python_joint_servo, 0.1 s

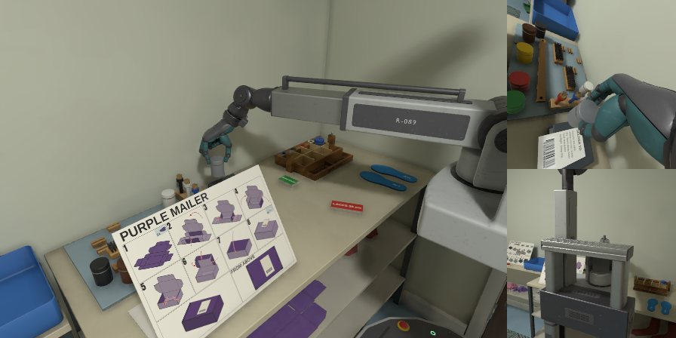R joints -19 90 189 21 -59 -37, 755 314 200, -1 0 -100, 64 77 -1, 40, tips 15 17 122, 23 72 123, 6 72 122, -8 28 65, -17 31 57. Torso joints 706. Base. Camera -63 892 675, 66 -60 -46, -68 -73 -2
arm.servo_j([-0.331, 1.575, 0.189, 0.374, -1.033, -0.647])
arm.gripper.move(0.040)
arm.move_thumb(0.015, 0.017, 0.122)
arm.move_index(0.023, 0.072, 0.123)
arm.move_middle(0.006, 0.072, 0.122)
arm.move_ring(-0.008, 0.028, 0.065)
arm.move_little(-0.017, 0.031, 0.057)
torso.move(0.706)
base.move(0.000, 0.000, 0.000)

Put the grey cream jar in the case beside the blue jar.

arm.servo_j([-0.272, 1.576, 0.165, 0.335, -1.020, -0.584])
arm.gripper.move(0.025)
arm.move_thumb(0.016, 0.033, 0.119)
arm.move_index(0.022, 0.063, 0.122)
arm.move_middle(0.006, 0.065, 0.120)
arm.move_ring(-0.009, 0.029, 0.063)
arm.move_little(-0.017, 0.031, 0.058)
